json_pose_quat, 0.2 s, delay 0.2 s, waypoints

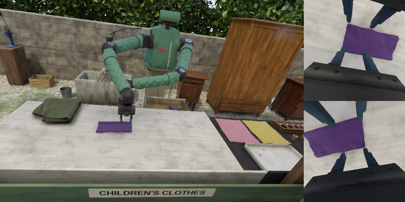R 952 -362 900, -12 -1 -99, -7 100 0, 54. L 860 -368 899, 32 2 -95, 7 -100 0, 55. Base. Camera 1838 -340 1565, -86 14 -48, 9 99 12
{"right": {"position": [0.952, -0.362, 0.900], "rotation": [0.062, 0.034, -0.997, 0.002], "gripper": 0.054}, "left": {"position": [0.860, -0.368, 0.899], "rotation": [0.005, -0.986, -0.033, -0.162], "gripper": 0.055}, "base": [0.000, 0.000, 0.000]}

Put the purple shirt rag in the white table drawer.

{"right": {"position": [0.952, -0.360, 0.900], "rotation": [0.063, 0.034, -0.997, 0.003]}, "left": {"position": [0.861, -0.367, 0.899]}, "base": [0.000, -0.081, 0.001]}
